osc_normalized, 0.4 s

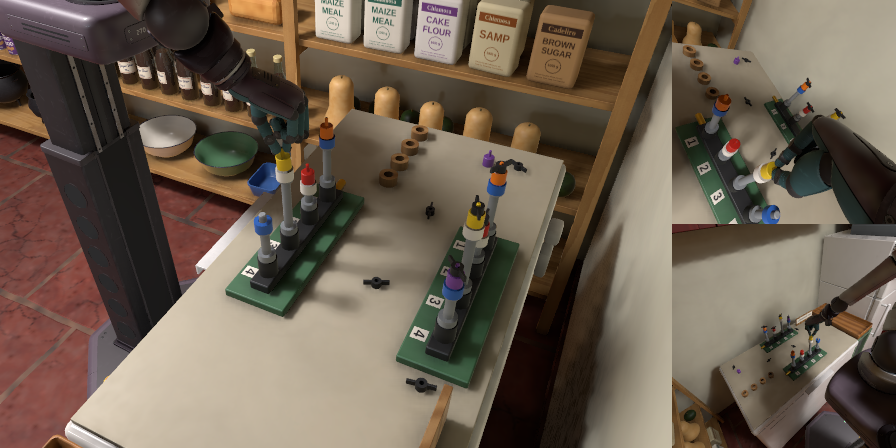R 446 -72 250, 3 2 -100, 84 54 3, 0, tips 15 35 125, 17 50 125, 6 44 72, -10 40 64, -21 40 58. Base. Camera 870 -681 739, -36 66 -66, 88 48 0

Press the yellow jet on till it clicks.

[-0.002, 0.002, -0.034, 0.000, 0.000, 0.000, 0.99, 0.003, -0.006, -0.001, 0.000, 0.008, 0.000, 0.000, 0.001, -0.030, 0.001, 0.000, -0.030, -0.001, 0.001, -0.019, 0.000, 0.000, 0.000]
